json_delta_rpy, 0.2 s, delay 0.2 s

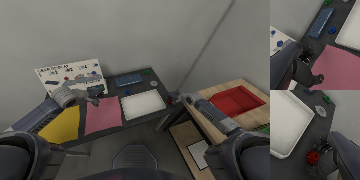R 489 -293 15, 1 -1 -100, 95 32 0, 52, tips 15 12 125, 21 78 125, 4 81 125, -12 81 122, -28 83 109. L 402 230 164, 0 0 -100, -97 25 0, 46, tips 15 -16 124, 21 -77 125, 4 -77 125, -12 -78 122, -28 -80 109. Base. Head 0 53. Camera 105 1 669, 61 0 -79, 0 -100 0

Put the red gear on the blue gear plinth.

{"right": {"position": {"x": -1.4, "y": -0.3, "z": 9.4}, "grip": 0.41, "thumb": {"thumb_x": 0.0, "thumb_y": 2.8, "thumb_z": 0.2}, "index": {"index_x": 0.0, "index_y": -1.5, "index_z": 0.0}, "middle": {"middle_x": 0.0, "middle_y": -3.7, "middle_z": 0.3}, "ring": {"ring_x": 0.0, "ring_y": -3.2, "ring_z": 0.0}, "little": {"little_x": 0.0, "little_y": -4.1, "little_z": 0.0}}, "left": {"position": {"x": 0.5, "y": -0.4, "z": -0.1}}}
